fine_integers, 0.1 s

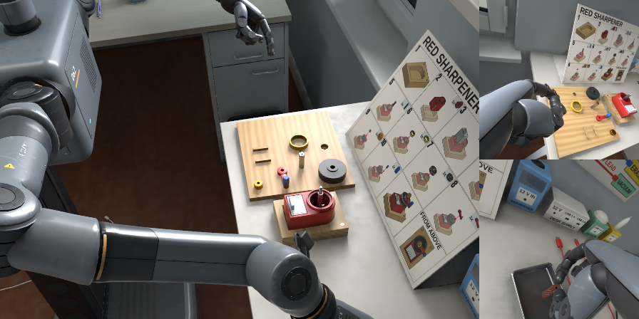R 545 -566 938, 0 1 -100, 88 -48 -1, 0, tips 17 34 109, 25 56 110, 6 45 64, -14 43 57. L 472 113 1066, -27 -77 -58, -93 7 35, 0, tips 35 -77 94, 29 -110 121, 6 -40 65, -13 -37 60. Base. Camera 389 -866 1690, 3 70 -71, 99 -12 -7
54464,-56649,93766,-26940,-16020,-7,0,1663,3411,10865,2469,5564,10986,560,4514,6389,-1354,4267,5671,47198,11277,106625,16511,-14873,4439,0,3546,-7747,9430,2948,-10962,12085,560,-3993,6472,-1300,-3741,5969,0,0,0

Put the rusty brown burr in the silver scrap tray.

54482,-56657,92548,-26979,-15996,-39,0,2057,5117,9867,2369,3968,9885,560,4516,6381,-1341,4271,5663,47162,11273,106643,16507,-14875,4441,0,3548,-7742,9425,2947,-10942,12145,560,-3995,6463,-1281,-3745,5960,6,1,-1
